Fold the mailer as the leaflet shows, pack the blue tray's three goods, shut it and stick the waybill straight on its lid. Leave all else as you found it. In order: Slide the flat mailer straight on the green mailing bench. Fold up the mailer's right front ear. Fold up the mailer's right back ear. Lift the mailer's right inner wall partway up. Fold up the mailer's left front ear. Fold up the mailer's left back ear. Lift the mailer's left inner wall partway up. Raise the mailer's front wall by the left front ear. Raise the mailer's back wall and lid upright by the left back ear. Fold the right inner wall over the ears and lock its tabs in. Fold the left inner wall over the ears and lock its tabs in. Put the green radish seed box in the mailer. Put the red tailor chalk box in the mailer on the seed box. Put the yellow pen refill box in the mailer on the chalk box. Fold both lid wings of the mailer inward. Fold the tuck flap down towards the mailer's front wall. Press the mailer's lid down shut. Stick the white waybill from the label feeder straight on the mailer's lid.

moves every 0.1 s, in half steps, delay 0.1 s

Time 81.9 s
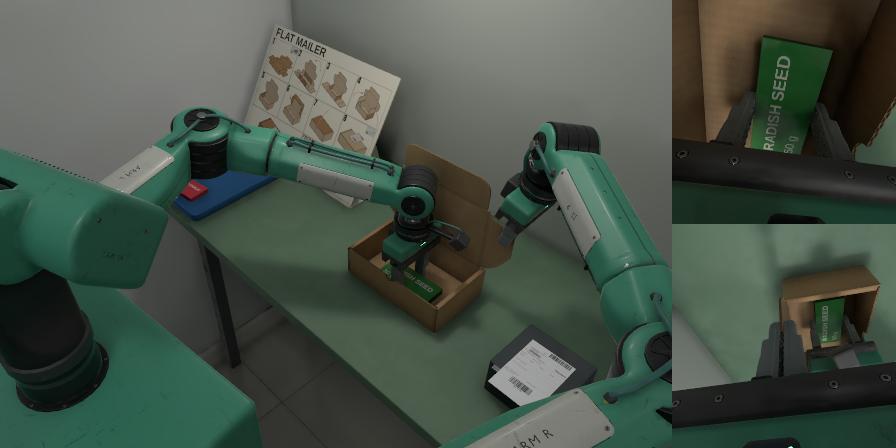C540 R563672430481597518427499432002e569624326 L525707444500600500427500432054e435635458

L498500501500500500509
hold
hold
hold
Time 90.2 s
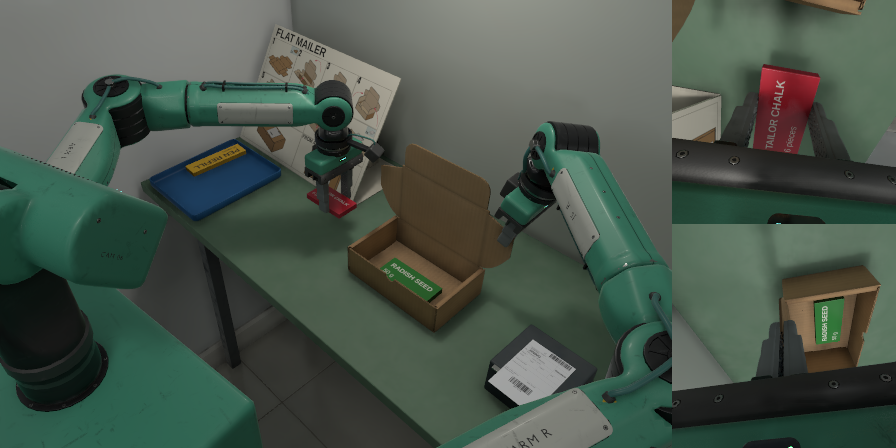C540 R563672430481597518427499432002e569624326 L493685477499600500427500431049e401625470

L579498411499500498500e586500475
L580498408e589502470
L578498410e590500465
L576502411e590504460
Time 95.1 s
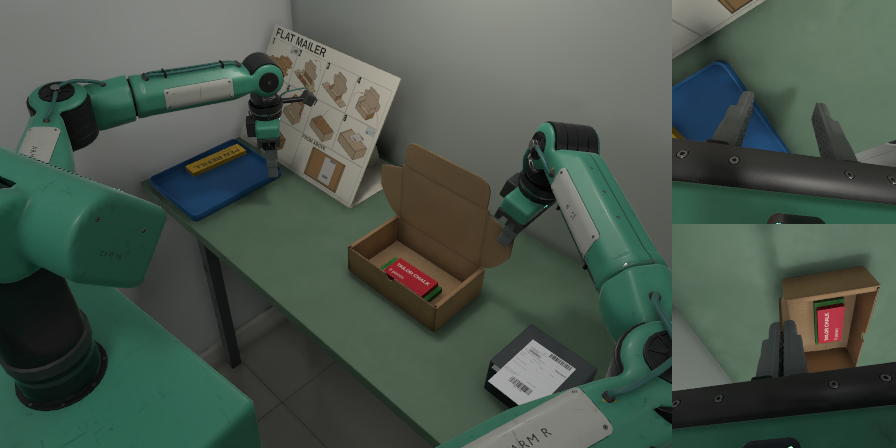C540 R563672430481597518427499432002e569624326 L454688518501600499512499401058e373628471

L412502590501458502500e492506499
L412502590501456502500e502506499
L414504589501458502500e517510503
L419512583502462499500e525514507
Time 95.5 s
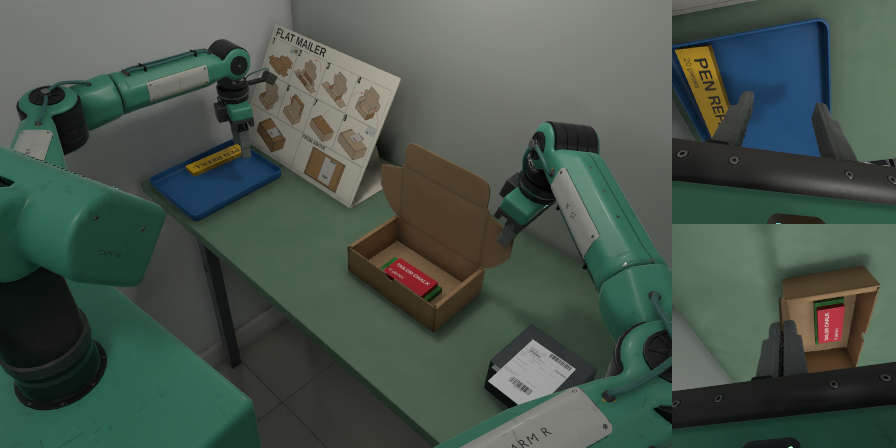C540 R563672430482597518427499432002e569624326 L434689538500600499543500410058e370630471

L436526565502470499500
L459536542501480502500
L483542514501492502500
L499530498
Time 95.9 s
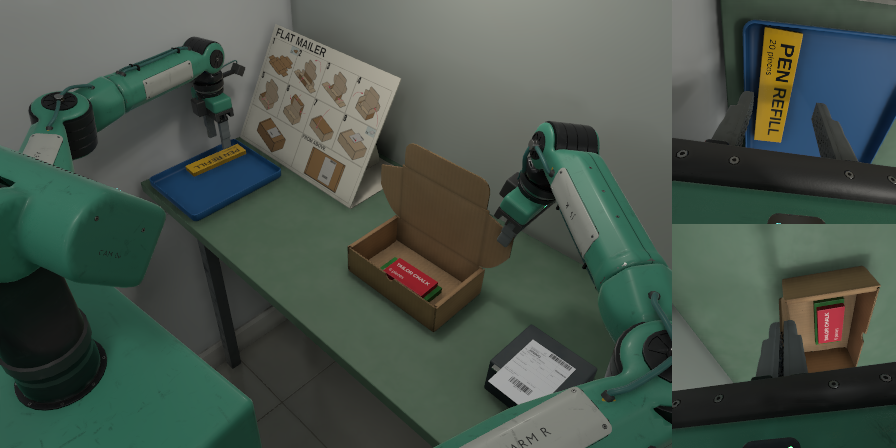C540 R563672430481597518427499432002e569624326 L419694553500600499563499422058e374633472

hold
L502498496
hold
L502498496500500500493
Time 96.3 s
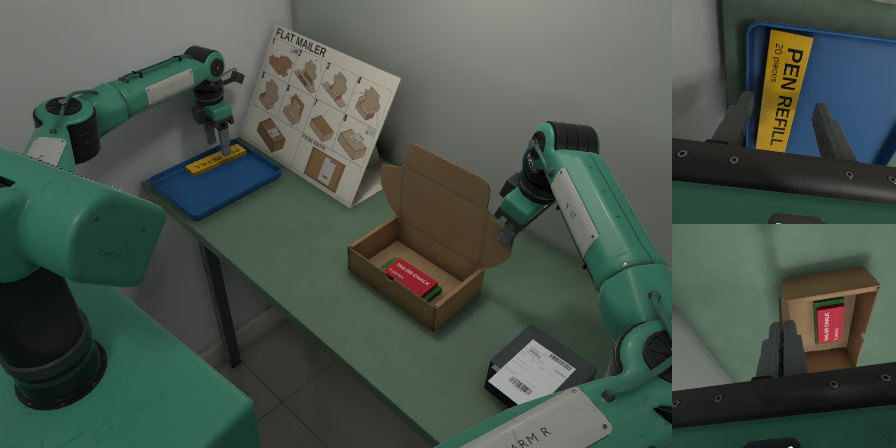C540 R563672430481597518427499432002e569624326 L419698553500600500563500422058e374635472

L501502487498500497500
L501510474493500493500
L501516470490500493500
L502516472490500493500
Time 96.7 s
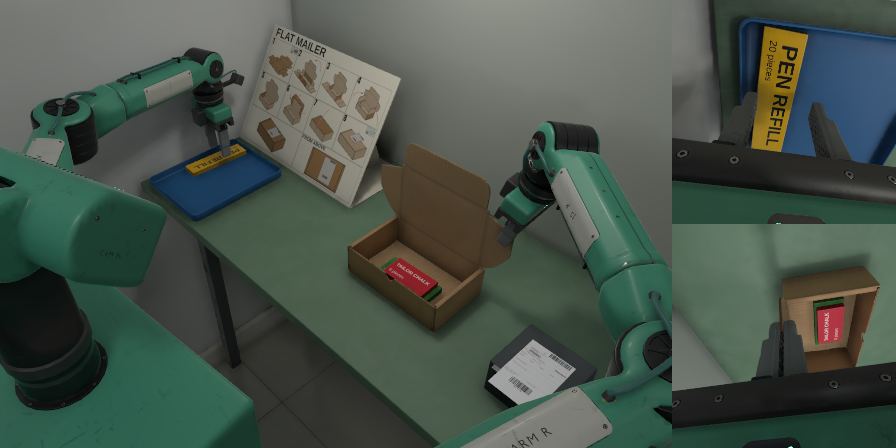C540 R563672430481597518427499432002e569624326 L419699551502600497563496422051e372636472

L503514480493500493500
L502514489
L501508492
L505506489
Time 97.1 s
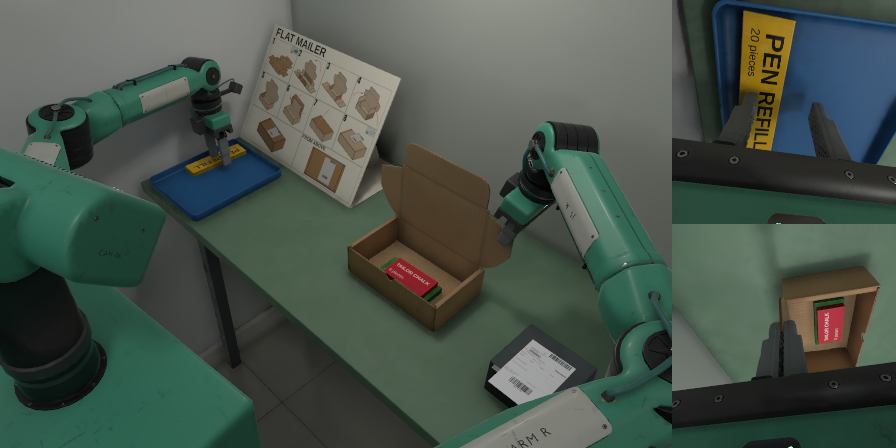C540 R563672430481597518427499432002e569624326 L420703548507599492563490423051e370638471

L508506487
L511504485
L506500488
L499492496500500500500
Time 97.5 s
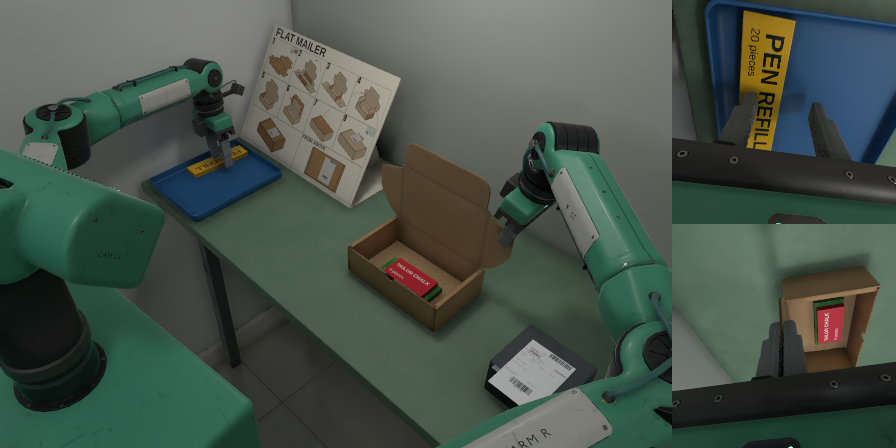C540 R563672430481597518427499432002e569624326 L422703546506600493562490423051e368638471

L493488505502500503500
L488490514506500505500
Re499504506 L483494517510500507500e514492502
L481498518510500507500
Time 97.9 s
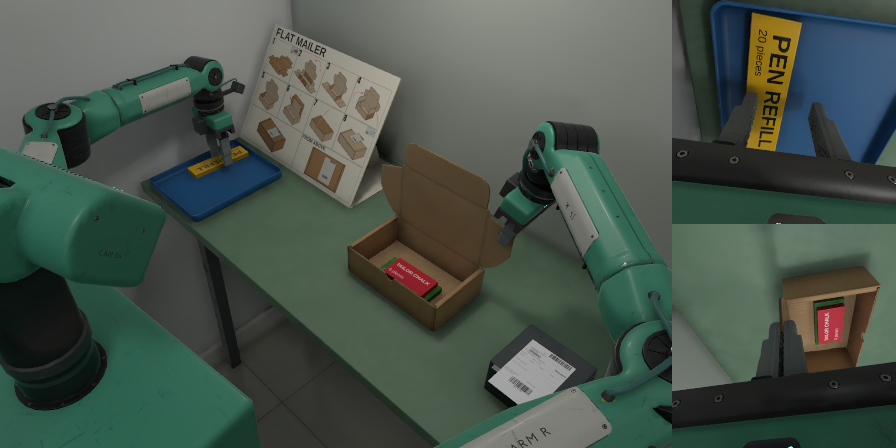C540 R563672430481597518427499432002e569624326 L421702547504600495563493422051e369638471

L488498511508500504500
L495498503
L499496498501500502500
L500496497
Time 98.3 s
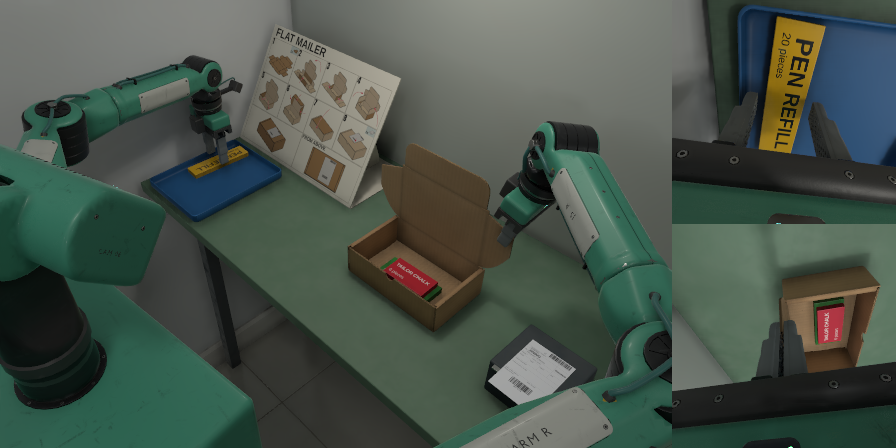C540 R563672430481597518427499432002e569625326 L418702550500600500563500422051e368637471

hold
L500502497
L503510498
L505516497
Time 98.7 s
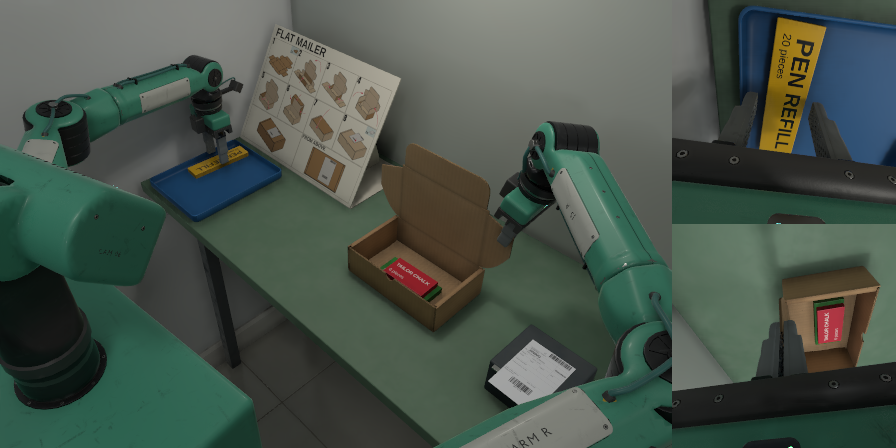C540 R563672430481597518427499432002e569625326 L418703550500600500563500422051e369637471

L502520496
L500514497
L500504497
hold
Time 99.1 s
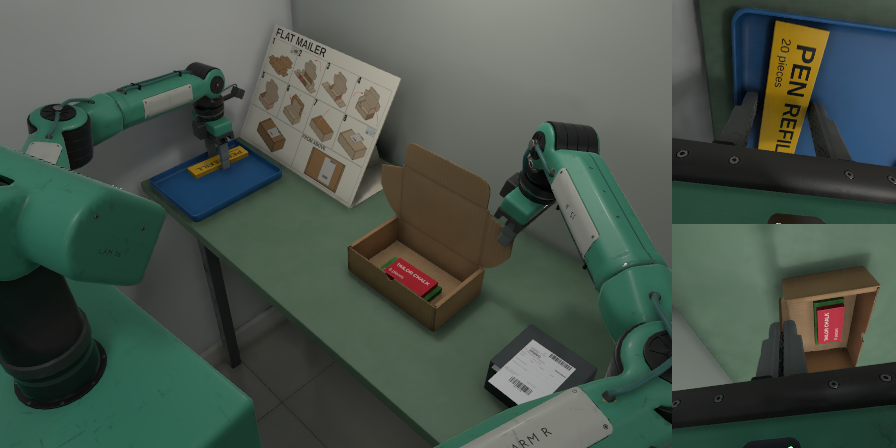C540 R563672430481597518427499432002e569625326 L418707550500600500563500422051e370639472

hold
hold
L499498496500500500497
hold
L500498497500500500497
